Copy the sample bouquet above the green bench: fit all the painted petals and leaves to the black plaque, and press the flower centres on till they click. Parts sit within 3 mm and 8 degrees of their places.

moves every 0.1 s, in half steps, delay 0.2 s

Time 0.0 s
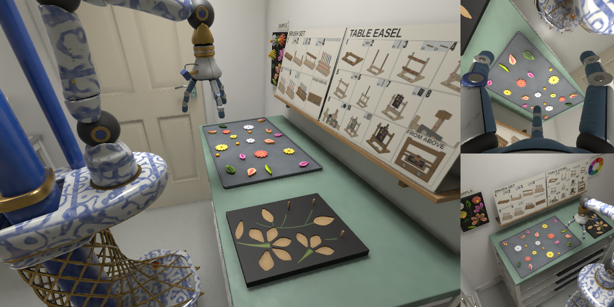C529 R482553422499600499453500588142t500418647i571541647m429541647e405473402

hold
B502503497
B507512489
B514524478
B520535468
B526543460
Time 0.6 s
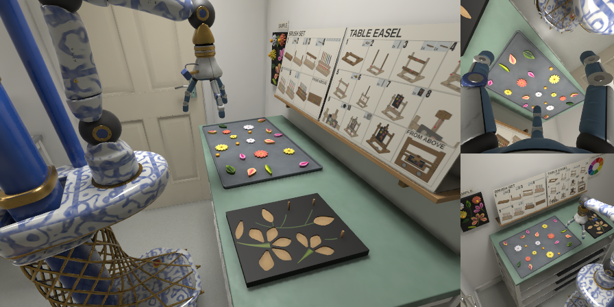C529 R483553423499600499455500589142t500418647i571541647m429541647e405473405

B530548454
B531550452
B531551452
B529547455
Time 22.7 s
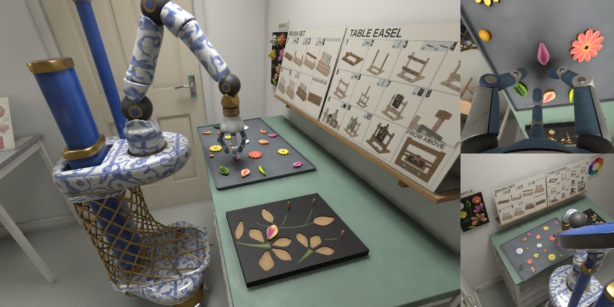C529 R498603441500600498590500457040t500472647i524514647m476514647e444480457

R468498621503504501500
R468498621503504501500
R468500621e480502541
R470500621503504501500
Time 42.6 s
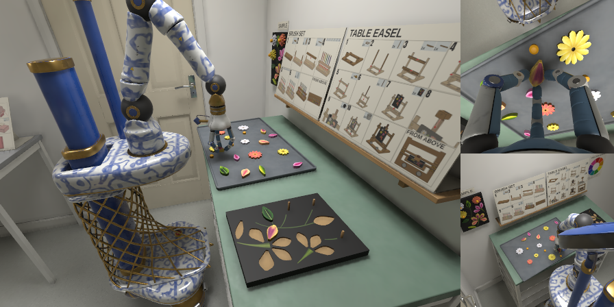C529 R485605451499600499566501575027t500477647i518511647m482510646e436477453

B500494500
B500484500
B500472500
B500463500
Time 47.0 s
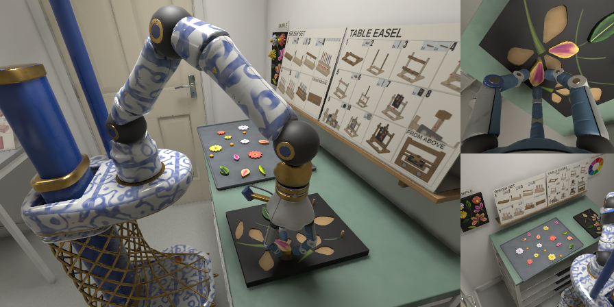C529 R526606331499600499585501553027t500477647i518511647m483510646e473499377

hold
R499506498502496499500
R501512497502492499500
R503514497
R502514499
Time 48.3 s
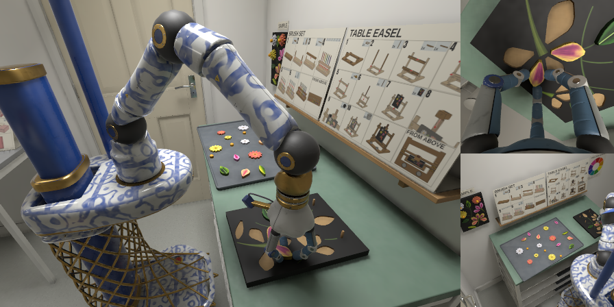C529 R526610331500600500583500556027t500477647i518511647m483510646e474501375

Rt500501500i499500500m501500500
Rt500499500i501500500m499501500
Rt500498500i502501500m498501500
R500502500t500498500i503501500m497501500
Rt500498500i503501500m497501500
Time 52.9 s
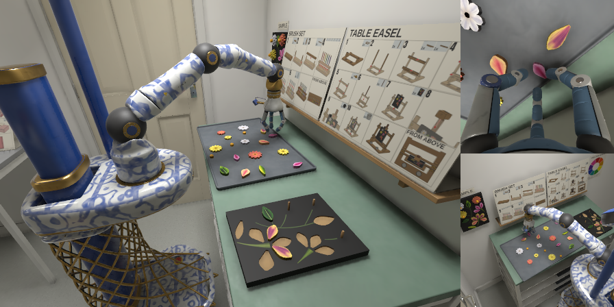C529 R545605493499600500588501547035t500474646i522513647m478513646e480519451

hold
hold
hold
hold
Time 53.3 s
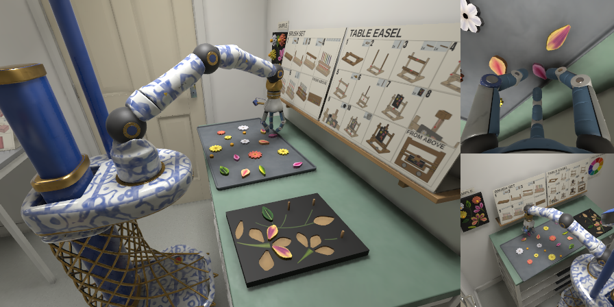C529 R545605493499600500588501547035t500474646i522513647m478513646e480519451

hold
R499498498
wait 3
R502508499500502500500
R503516501500506500500
R501524502
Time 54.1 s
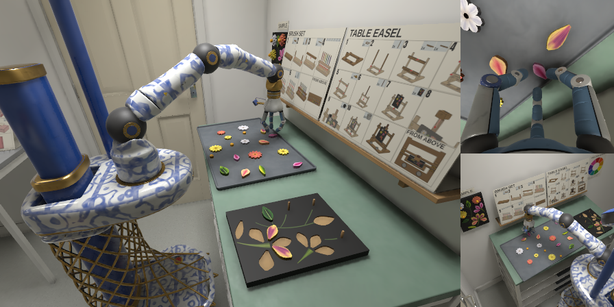C529 R545605493499600500588501547035t500474646i522513647m478513646e480519451

R501530502
R500528500
R500522500
R500510500
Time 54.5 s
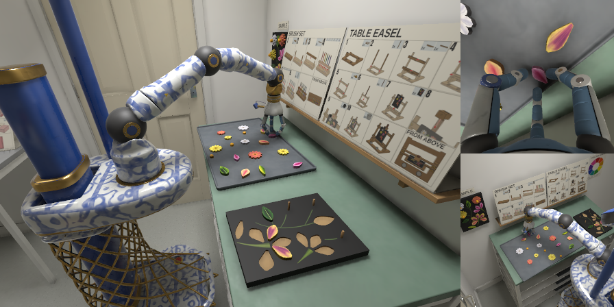C529 R546610493499600500590501544035t500474646i522513647m478513646e481521452

R500502500
hold
hold
Rt500505500i496498500m504498500
hold
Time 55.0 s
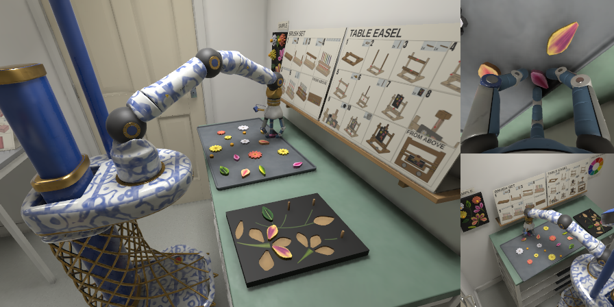C529 R546613493499600500590501544035t500474646i522513647m478513646e481523452

Rt500505500i496498500m504498500
Rt500505500i495497500m504497500
Rt500505500m504497500
Rt500501499i498499499m502499499
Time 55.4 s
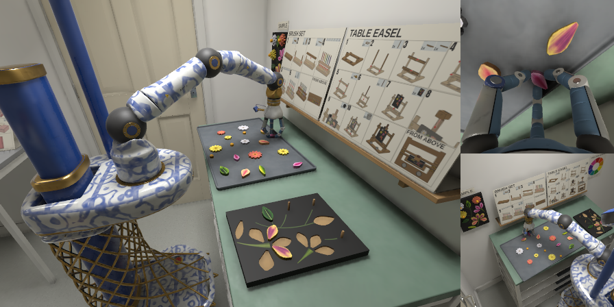C529 R546613493499600500590501544026t500480647i519511647m482511647e481522452

Rt500501499i496498498m503499498
hold
Rt500502499
Rm503500499
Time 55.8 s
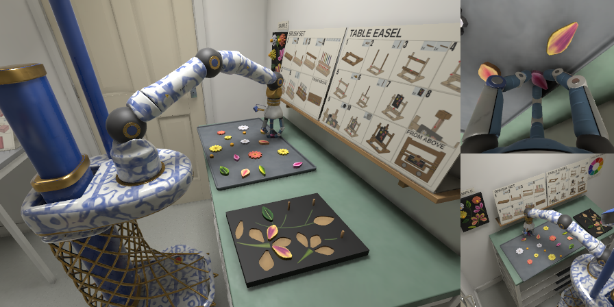C529 R546613493499600500590501544024t500481646i518510647m483510646e481522452

hold
hold
R499484498
R498468494500502500500
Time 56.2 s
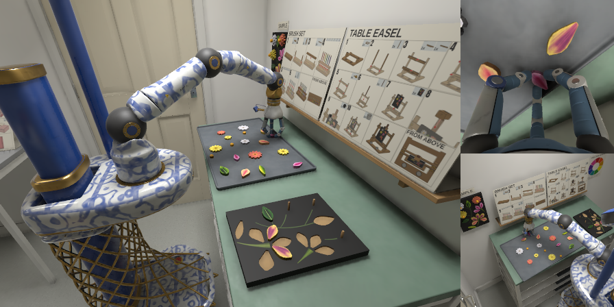C529 R546613493499600500590501544024t500481646i518510647m483510646e481522452

R498452484500506500500
R499444466500510500500
R497452437498516501500
R494468411498524501500
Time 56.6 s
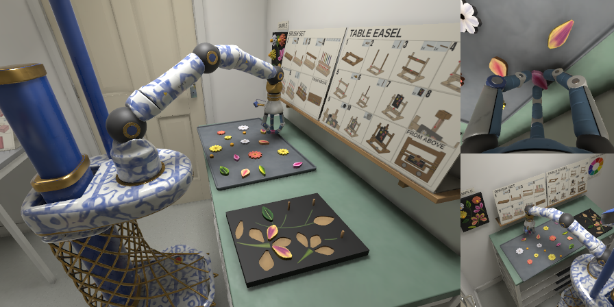C529 R546605491500600500591500542024t500481646i518510647m483510646e480519451

R495484394500530500500e480444460
R493494384500532500500
R494498379499532503500
R496500379499532503500
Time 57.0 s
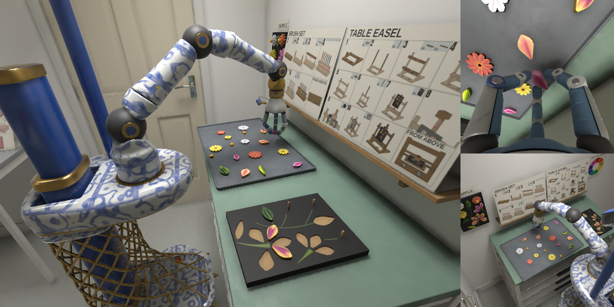C529 R545600470500600500597500524024t500481646i518510647m483510646e475506442

R494500379498534501500
R492500380498534501500
R494500381498532501500
R494500381498532501500
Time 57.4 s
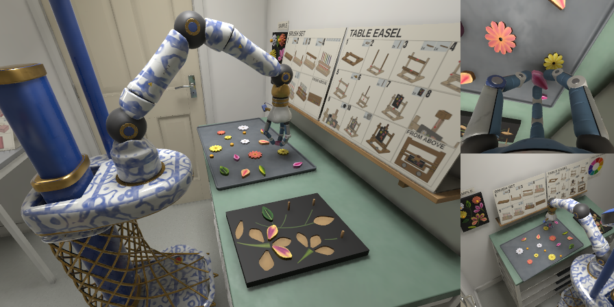C529 R543599444500600500600500498024t500481646i518510647m483510646e473498432

R494500379500532500500
R494498379500534500500
R494500379498534501500
R494500381498532501500
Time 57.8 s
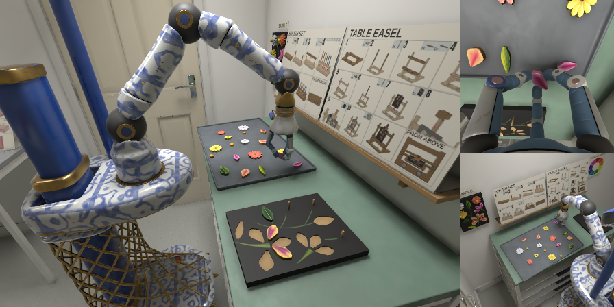C529 R542599417500600500596500474024t500481646i518510647m483510646e472494422

R494500379500532500500
R494500379500532500500
R494498379498534501500
R494500381498534501500
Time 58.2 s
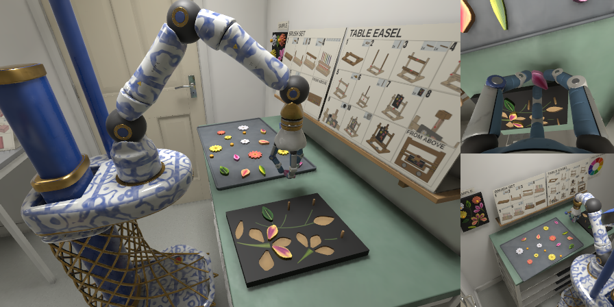C529 R540599391500600500587500450024t500481646i518510647m483510646e474493413

R494500386498532501500
R493500390499528498500
R495500400499526498500e518522462
R495504413498524501500
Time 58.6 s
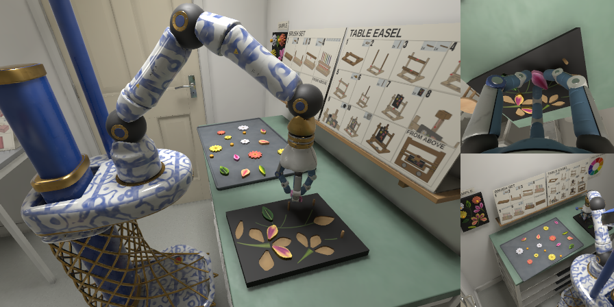C529 R539599365499600500572501430024t500481646i518510647m483510646e477496403

R498510427498520501500
R498516439499516498500
R496520459499512498500
R498522477
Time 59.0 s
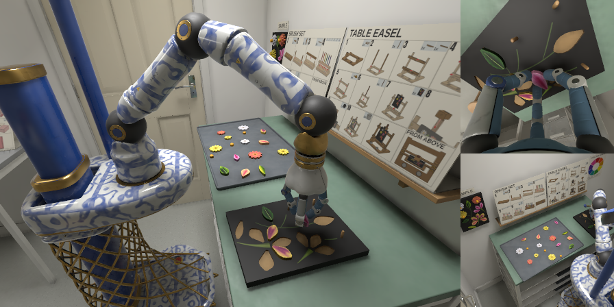C529 R538602345499600500558501419024t500481646i518510647m483510646e482503393

R500518489498502501500
R501512496
R500508500
hold
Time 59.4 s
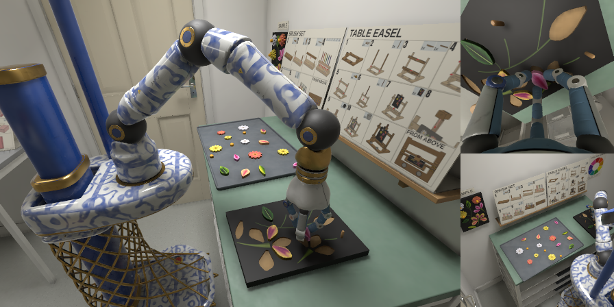C529 R538606342499600499555500417024t500481646i518510647m483510646e484505391

R500502500
hold
hold
hold
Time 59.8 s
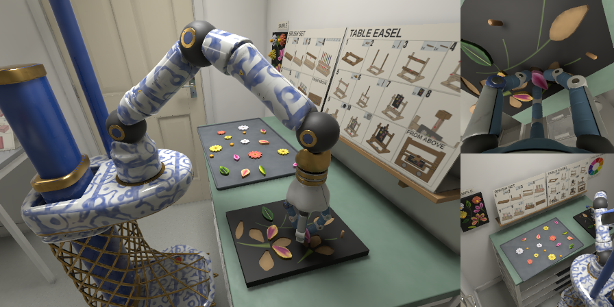C529 R538606342499600499556500417024t500481646i518510647m483510646e484505391

hold
R496508501502498499500
R494514502
R496514501500498500500
R500510500
R500506500
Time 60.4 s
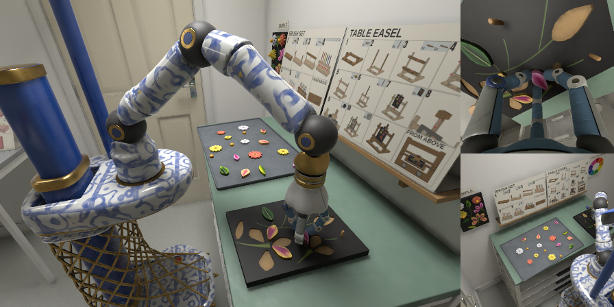C529 R537608342499600500556500417024t500481646i518510647m483510646e484506390

R500504500
hold
hold
R500500500
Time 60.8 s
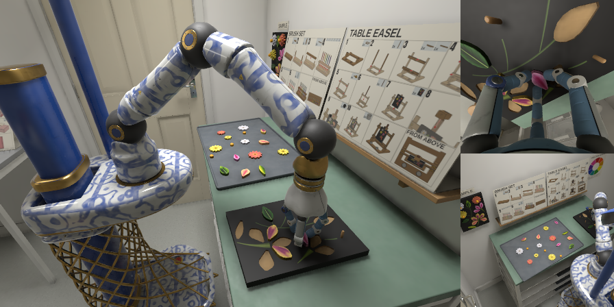C529 R537610342499600500557500418024t500481646i518510647m483510646e485506390

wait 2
Rt500501500i498499499m501500500
Rt500501500i500500501m501500500
Rt500499500i501501500m499500500
Rt500498500i502501500m498501500
Rt500497500i502501500
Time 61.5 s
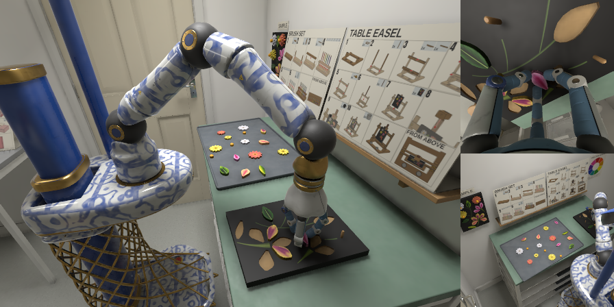C529 R537610342499600500557500418024t500481646i518510647m482510647e485506390

Rt500497500i503501500m498502500
Ri503502500m499501500
hold
hold
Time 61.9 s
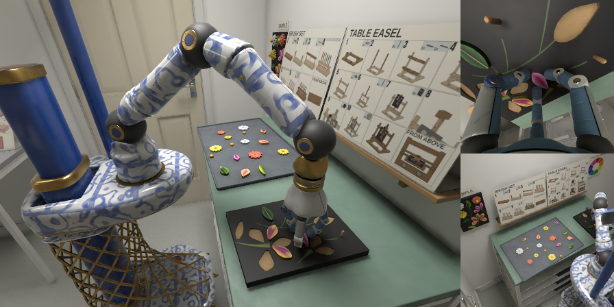C529 R537610342499600500557500418029t500478646i520511647m480511647e485506390

hold
R499484503t500495500i505503500m495503500
R496468508t500493500i506503500m494503500
R488458525500502500500i504502500m495503500
